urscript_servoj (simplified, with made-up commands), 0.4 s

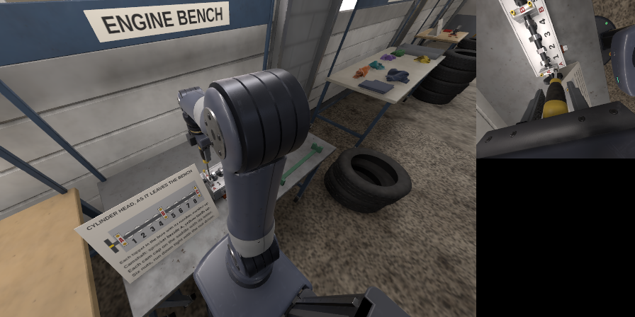R joints 12 12 94 0 74 83, 414 -77 326, 0 0 -100, -100 9 0, 45. Torso joints 574. Base. Head -40 48. Camera 1 102 778, 51 -43 -74, -65 -76 0
servoj([0.2139, 0.2104, 1.6418, -0.0021, 1.2875, 1.4456])
rq_move(152)
set_torso([0.574])
set_base([0.000, 0.000, 0.0000])
set_head([-0.7040, 0.8369])

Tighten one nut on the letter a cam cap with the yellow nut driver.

servoj([0.2150, 0.2095, 1.6436, 0.0000, 1.2845, 0.4667])
set_head([-0.7013, 0.8373])
